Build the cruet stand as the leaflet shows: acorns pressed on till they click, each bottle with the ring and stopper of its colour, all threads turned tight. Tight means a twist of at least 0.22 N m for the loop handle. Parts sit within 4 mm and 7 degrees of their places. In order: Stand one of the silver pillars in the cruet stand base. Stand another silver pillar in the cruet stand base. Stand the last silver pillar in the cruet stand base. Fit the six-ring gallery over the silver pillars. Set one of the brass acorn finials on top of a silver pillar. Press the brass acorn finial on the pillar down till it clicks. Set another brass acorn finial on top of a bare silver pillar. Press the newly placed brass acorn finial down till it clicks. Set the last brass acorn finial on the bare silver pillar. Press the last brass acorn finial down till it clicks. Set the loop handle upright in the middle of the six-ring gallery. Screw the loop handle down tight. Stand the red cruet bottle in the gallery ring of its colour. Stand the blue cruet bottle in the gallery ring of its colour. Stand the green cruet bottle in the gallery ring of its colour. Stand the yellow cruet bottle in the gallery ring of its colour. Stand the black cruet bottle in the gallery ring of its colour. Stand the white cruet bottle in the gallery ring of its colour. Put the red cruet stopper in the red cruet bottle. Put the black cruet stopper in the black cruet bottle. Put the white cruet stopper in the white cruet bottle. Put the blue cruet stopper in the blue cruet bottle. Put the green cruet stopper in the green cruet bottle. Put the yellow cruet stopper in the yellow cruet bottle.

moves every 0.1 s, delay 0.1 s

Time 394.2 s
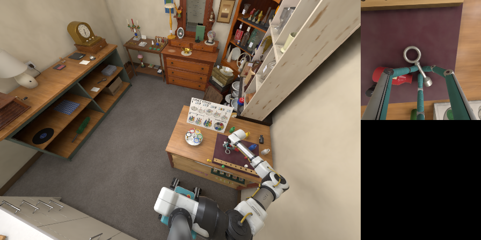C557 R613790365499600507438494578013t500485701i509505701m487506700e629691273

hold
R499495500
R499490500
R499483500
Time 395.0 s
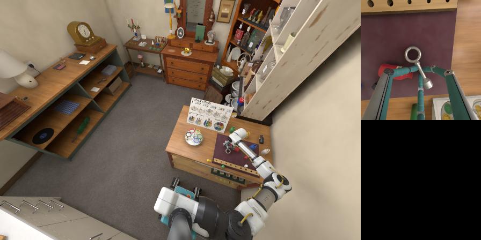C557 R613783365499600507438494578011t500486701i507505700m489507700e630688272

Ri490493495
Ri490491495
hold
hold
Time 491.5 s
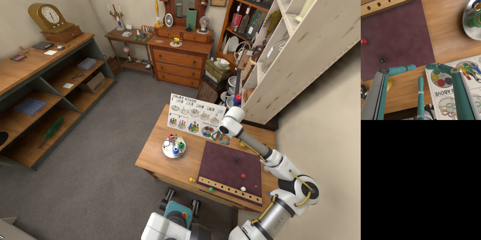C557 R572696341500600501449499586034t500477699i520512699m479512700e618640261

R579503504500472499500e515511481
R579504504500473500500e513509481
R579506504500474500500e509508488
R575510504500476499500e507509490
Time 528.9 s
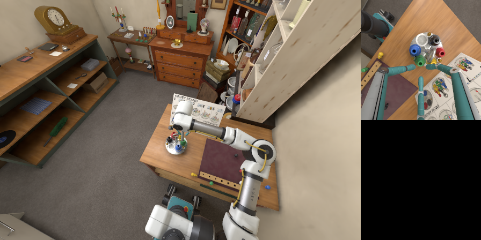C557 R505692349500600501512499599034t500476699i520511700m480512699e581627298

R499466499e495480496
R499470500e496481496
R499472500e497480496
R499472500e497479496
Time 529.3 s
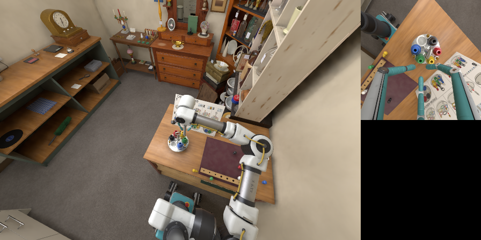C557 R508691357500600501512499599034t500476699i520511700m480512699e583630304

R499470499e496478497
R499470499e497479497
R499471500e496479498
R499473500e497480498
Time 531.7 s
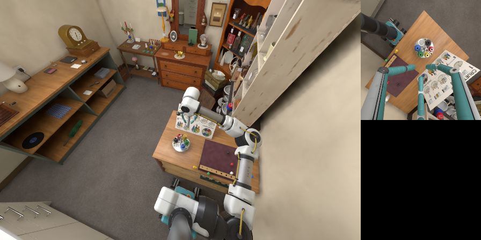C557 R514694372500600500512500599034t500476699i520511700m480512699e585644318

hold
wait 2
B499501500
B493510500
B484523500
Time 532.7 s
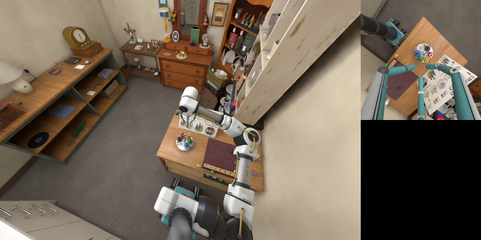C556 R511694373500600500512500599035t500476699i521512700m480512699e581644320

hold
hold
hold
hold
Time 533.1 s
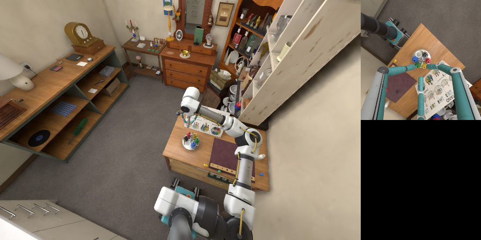C557 R517694371501600500512500599035t500476699i521512700m480512699e592644316

hold
hold
hold
hold
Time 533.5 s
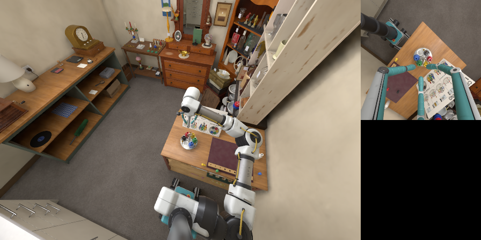C557 R514694373499600500512500599035t500476699i521512700m480512699e583644319

hold
hold
hold
R500499499 B500500500
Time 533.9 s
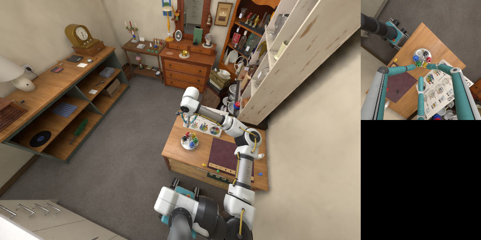C557 R514694372500600500512500599035t500476699i521512700m480512699e585644318

hold
hold
hold
hold
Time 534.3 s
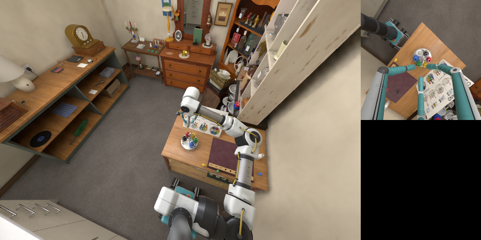C557 R514694372500600500512500599035t500476699i521512700m480512699e585644318

hold
hold
R498499499
R497499499
R496499499
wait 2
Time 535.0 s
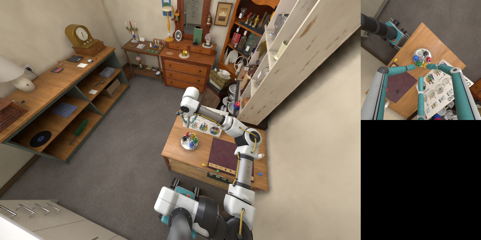C557 R513694372500600500512500599035t500476699i521512700m480512699e584644319

hold
hold
R513505496500497500500e515494493
R530513493500493500500e531486484
R552522489500489500500e549487474
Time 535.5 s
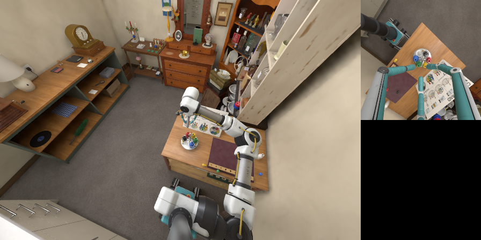C557 R517695372500600500509500600035t500476699i521512700m480512699e589642316

R566527486500485500500
R574531484500482500500
R577533484500480500500
R577534484500479500500
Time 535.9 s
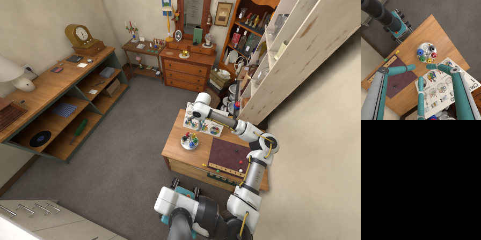C557 R537704368500600501493499600035t500476699i521512700m480512699e608645306

R576533484500478499500e550524458
R575533484500478499500e545521457
R575533484499477499500e542520454
R576533485499476500500e537520455
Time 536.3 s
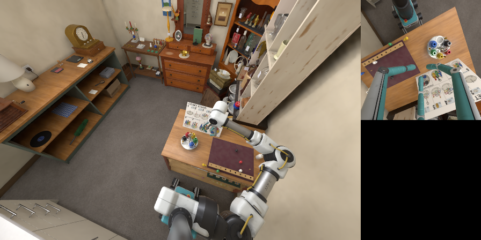C557 R562716363500600501468499595035t500476699i521512700m480512699e623653291

R576534485500475499500e534519454
R577533484500475499500
R576532484501475499500
R576532484500475499500
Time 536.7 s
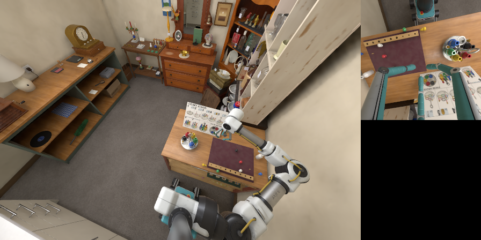C557 R591728358499600500440500580035t500476699i521512700m480512699e634658276

R576533485500475500500
R577533485500475499500
R577533485500474499500
R576533484500475499500
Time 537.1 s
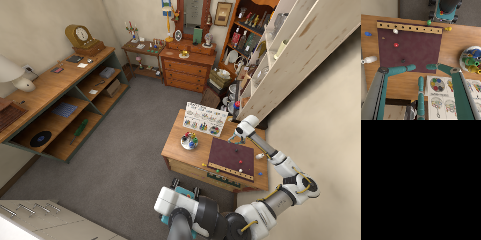C557 R614738354499600500422499563035t500476699i521512700m480512699e639664264

R576532484500475499500
R576532484501476499500
R577532485501476499500e503509486
R577532485501477499500e501509492
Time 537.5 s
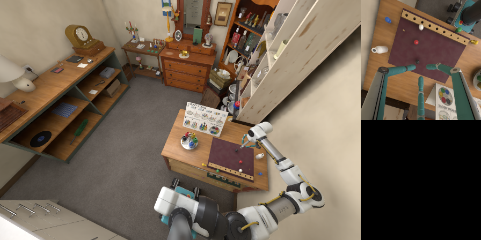C557 R643751349499600500406499535035t500476699i521512700m480512699e641668257

R577533485500478499500e498508499
R576534484500479499500e496511506
R575533484500479499500
R572533485501481499500
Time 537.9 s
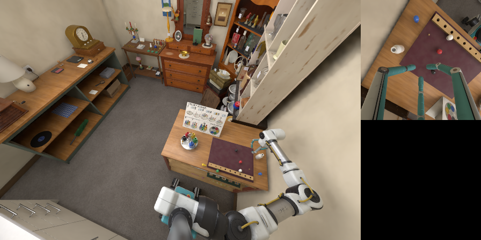C556 R666762345499600500401499514035t500476699i521512700m480512699e640671258

R565534487501483499500
R546533490501488499500
R527529493500492498500
R510519497
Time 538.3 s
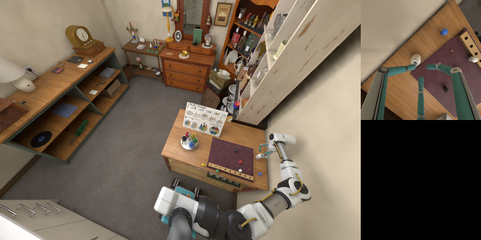C557 R687775340499600500400499496035t500476699i521512700m480512699e635678267

hold
hold
hold
hold
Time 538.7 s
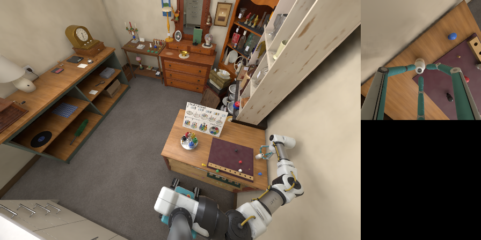C557 R688778340500600500400500494035t500476699i521512700m480512699e634679268

hold
hold
R497497499
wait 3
R497499501
R497502503
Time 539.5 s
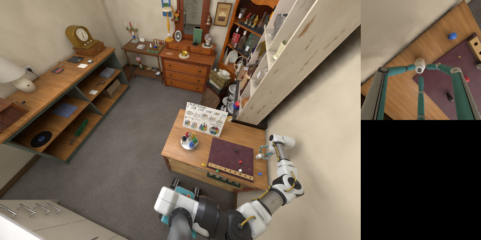C557 R688777341500600500400500494035t500476699i521512700m480512699e634679268

R497511504
R498518502
R498517499
hold
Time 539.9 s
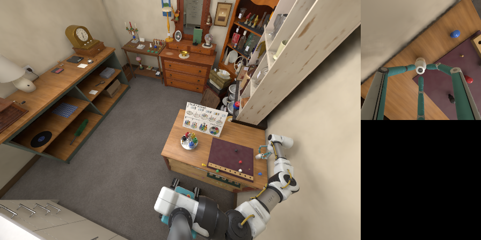C557 R688783342500600500400500494035t500476699i521512700m480512699e631682273

R497501498
hold
hold
Rt500504500i495497499m504498500
hold
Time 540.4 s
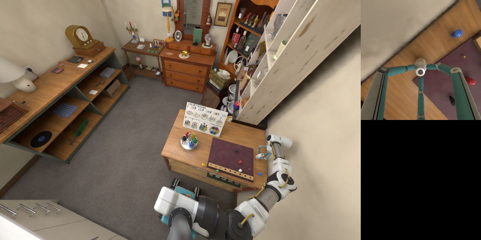C557 R688783342500600500400500494033t500477699i520511700m481511699e631683273

Rt500504500i495498500
Rt500504500i496498500m503498500
Rt500504500m503498500
Rt500504500i496497500m503498500
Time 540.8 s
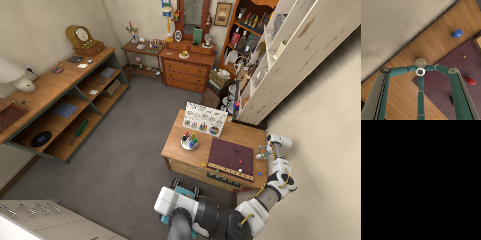C557 R688783342500600500400500494022t500482699i515509699m485509699e631683273

Rt500499500i501500500m503498500
Ri501500500m503498500
Rm503498501
Rm504498500
Rm504497500
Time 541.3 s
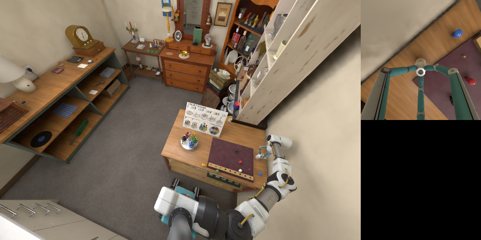C557 R688783342500600500400500494020t500481699i515509700m489506700e631683273

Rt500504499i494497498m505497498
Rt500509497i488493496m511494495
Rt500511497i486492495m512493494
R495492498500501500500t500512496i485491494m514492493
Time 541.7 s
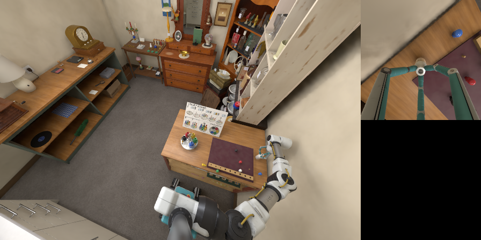C557 R688783342500600500400500494016t500483699i514508699m492505699e631683273

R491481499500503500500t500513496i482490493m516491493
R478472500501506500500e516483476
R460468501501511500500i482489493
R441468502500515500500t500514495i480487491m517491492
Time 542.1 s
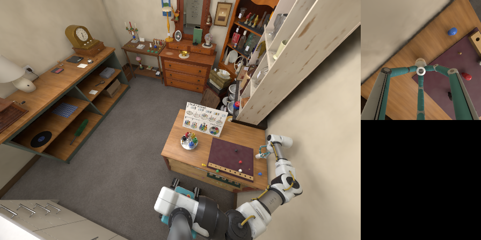C557 R683777342500600501400500500013t500484699i513509699m494503698e636678265

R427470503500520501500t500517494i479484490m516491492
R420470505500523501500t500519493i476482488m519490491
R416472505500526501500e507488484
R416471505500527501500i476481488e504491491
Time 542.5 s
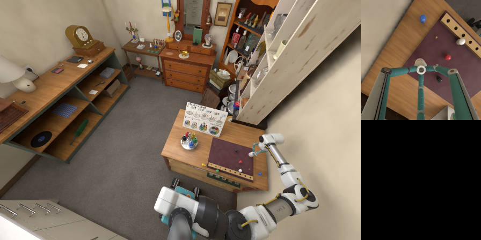C556 R658767344501600501403500524013t500484698i513509699m495503698e640673255

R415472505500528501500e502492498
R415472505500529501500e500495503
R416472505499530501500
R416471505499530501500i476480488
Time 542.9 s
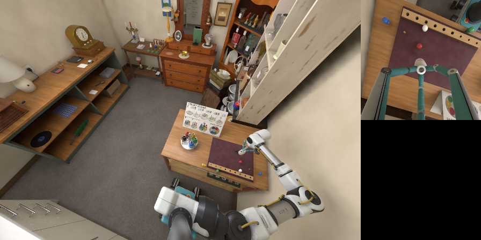C556 R627757346501600501418500558012t500484698i513509699m495503697e641670255

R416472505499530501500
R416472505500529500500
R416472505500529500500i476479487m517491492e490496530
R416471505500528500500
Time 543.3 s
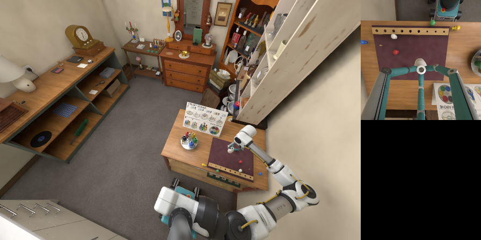C556 R600748348501600501442500581012t500484698i514509699m495503697e638670263

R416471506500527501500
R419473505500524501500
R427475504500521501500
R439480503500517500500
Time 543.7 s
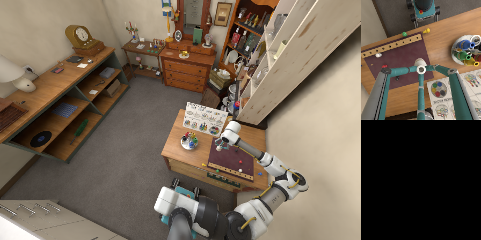C557 R577741350501600501463500593012t500484698i514508699m495503697e632669277

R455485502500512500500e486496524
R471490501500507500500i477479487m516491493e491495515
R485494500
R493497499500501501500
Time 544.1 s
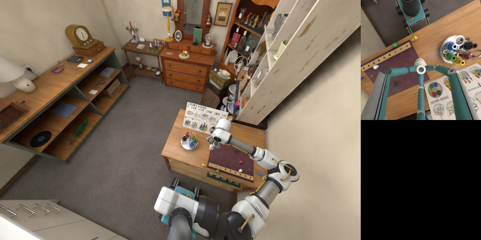C557 R565737350501600500474500597012t500484698i515508699m496503697e628668284

hold
hold
hold
hold
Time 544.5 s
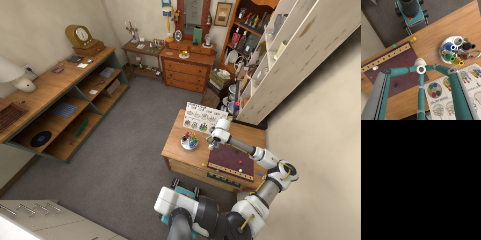C557 R565737350500600500474500597012t500484698i515508699m496503697e628668284

Ri476479487m514491494
R500499500
hold
hold
hold
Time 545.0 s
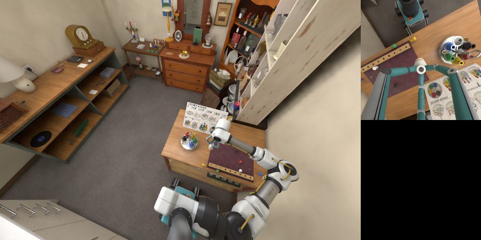C557 R565737350500600500474500597012t500484698i515508699m496503698e628668284

R483501504500503500500t501519493i475479486m513492494
R467504511500507500500
R445507519500513500500
R431509525500518499500
R421511528500522500500e447511552
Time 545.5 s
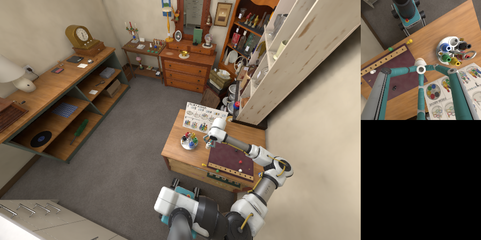C557 R554739354500600500483500599012t500484698i515508699m496503698e619670295

R419511528500523500500t501519494m512492495e442510550
R420511527500523500500e441509544
R426512525501522500500e441510538
R437517521501520500500e449512528
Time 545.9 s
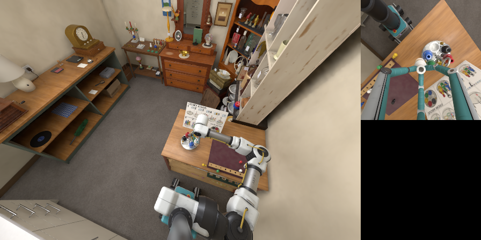C557 R529743363501600499509501600013t500484698i515508699m496503698e599673311

R451524516501517501500t501519493m511493495
R468534510501514501500
R482542505501511501500
R492538502501508500500
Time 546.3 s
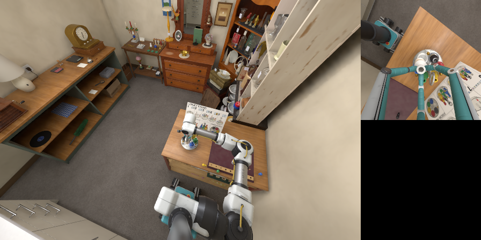C557 R514754369500600499530501595013t500484698i514508699m495503698e588680315

R496528500
R498515500
Rt501519494m510493496
Rt501519494i475478486
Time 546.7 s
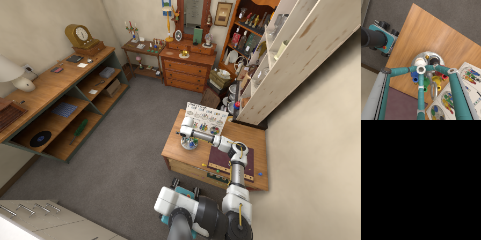C557 R513762369500600500533500594013t500484698i514508699m495503698e586684315

Rt501519493
Rt501519493
Rt501519493m509494496
R501500499500500501500t501519493
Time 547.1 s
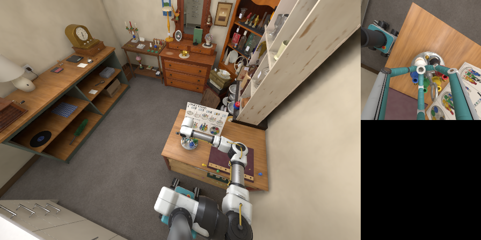C557 R513762369500600500533500594013t500484698i514508699m495503698e586684315

R506501500501500502500t501519493
R509503501502500503500t501519493i475478485
R510504501503500504500t501519493
R508506500t501519493
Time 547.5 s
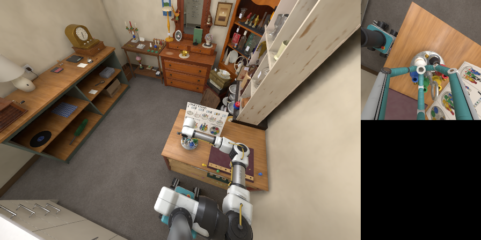C557 R515763370497600502533499594013t500484698i514508699m495503698e590685313

R504509500t501519493
R501512500t501519493
R499513500t501519493
R499513499t501519494
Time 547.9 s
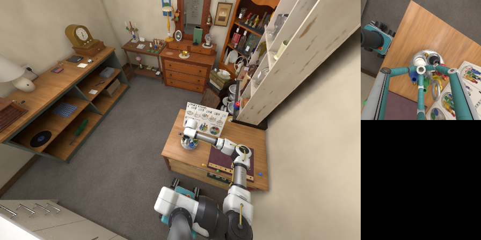C557 R516765371495600503533499594013t500484698i515508699m495503698e592687312

Rt501519494m508494497
Ri474486489m520488489
hold
hold
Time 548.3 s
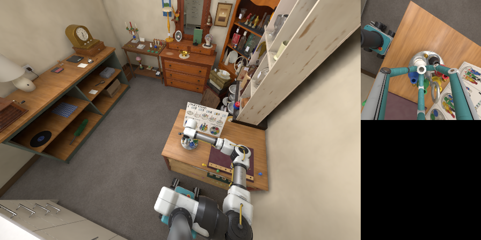C556 R516765371495600503533499594013t500484697i515509699m496504697e592687313

hold
R503503498
R503495498e504494500
R502490498e504491501
